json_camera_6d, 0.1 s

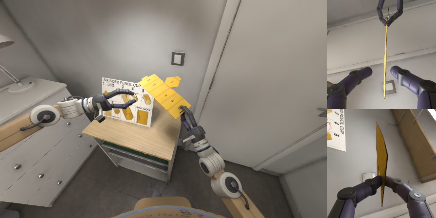R 81 1 480, -41 -85 34, 15 -43 -89, 0, tips 0 -4 145, 0 8 146. L -138 -49 472, 96 -20 19, -4 57 82, 29, tips 0 23 146, 0 -23 146. Camera 660, 0 -72 -70
{"right": {"position": [0.081, 0.001, 0.480], "rotation": [-0.901, 0.312, -0.302, 0.152, -0.425, -0.892], "gripper": 0.000, "thumb": [0.000, -0.004, 0.145], "index": [0.000, 0.008, 0.146]}, "left": {"position": [-0.138, -0.049, 0.472], "rotation": [0.270, 0.794, -0.544, -0.039, 0.574, 0.818], "gripper": 0.029, "thumb": [0.000, 0.023, 0.146], "index": [0.000, -0.023, 0.146]}}

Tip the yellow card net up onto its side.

{"right": {"position": [0.081, 0.001, 0.481], "rotation": [-0.901, 0.312, -0.302, 0.153, -0.425, -0.892], "gripper": 0.000, "thumb": [0.000, 0.019, 0.130], "index": [0.000, -0.025, 0.123]}, "left": {"position": [-0.107, -0.050, 0.488], "rotation": [0.305, 0.826, -0.474, -0.073, 0.517, 0.853], "gripper": 0.029, "thumb": [0.000, 0.023, 0.146], "index": [0.000, -0.023, 0.147]}}
